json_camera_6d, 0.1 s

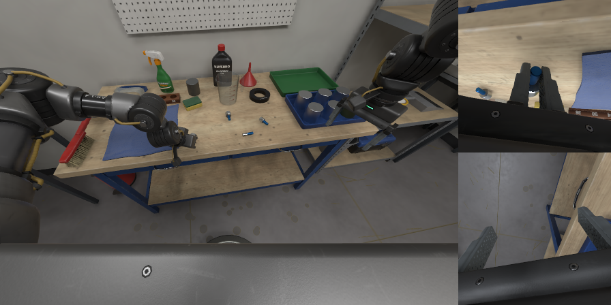R 360 -59 463, 0 58 82, -57 -67 48, 110. L -170 -43 667, 12 6 99, -97 -19 13, 13. Base. Head 0 54. Camera 1461, 0 -58 -81
{"right": {"position": [0.360, -0.059, 0.463], "rotation": [-0.821, 0.466, -0.329, -0.570, -0.669, 0.477], "gripper": 0.110}, "left": {"position": [-0.170, -0.043, 0.667], "rotation": [-0.195, 0.980, -0.032, -0.973, -0.189, 0.132], "gripper": 0.013}, "base": [0.000, 0.000, 0.000], "head": [-0.001, 0.951]}

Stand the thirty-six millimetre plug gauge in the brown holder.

{"right": {"position": [0.360, -0.058, 0.462], "rotation": [-0.821, 0.466, -0.329, -0.570, -0.669, 0.476], "gripper": 0.110}, "left": {"position": [-0.169, -0.075, 0.622], "rotation": [-0.195, 0.980, -0.029, -0.973, -0.189, 0.131], "gripper": 0.000}, "base": [0.000, 0.000, 0.000], "head": [0.002, 0.951]}
